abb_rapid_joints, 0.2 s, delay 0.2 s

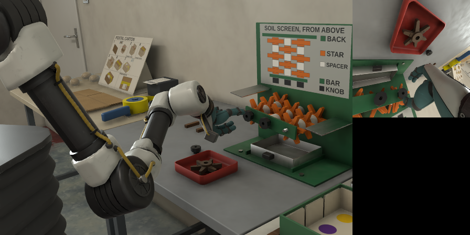R joints 6 23 104 6 -53 -107, 546 -430 128, 76 -64 -12, 36 57 -74, 47, tips 13 16 124, 23 77 125, 8 77 125, -10 40 61, -22 40 55. Torso joints 365. Base. Camera -504 -651 480, 89 34 -30, 33 -94 -8
MoveAbsJ [6.1,23.5,104.1,6.3,-52.6,-107.3], vmax, fine, tool0;
g_MoveTo 46.7;
Set_thumb [13.2,15.6,124.3];
Set_index [23.2,77.2,125.4];
Set_middle [7.6,77.5,125.1];
Set_ring [-9.7,40.3,61.5];
Set_little [-22.0,39.7,55.0];
Set_torso [365.0];
Set_base [0.0,0.0,0.0];

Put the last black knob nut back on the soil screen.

MoveAbsJ [17.9,17.9,101.1,14.2,-73.6,-87.6], vmax, fine, tool0;
g_MoveTo 40.6;
Set_thumb [14.8,19.3,124.0];
Set_index [23.3,74.6,125.3];
Set_middle [6.4,74.3,125.0];
Set_ring [-9.7,40.2,64.6];
Set_little [-21.0,38.8,59.2];
Set_base [0.2,0.0,0.0];
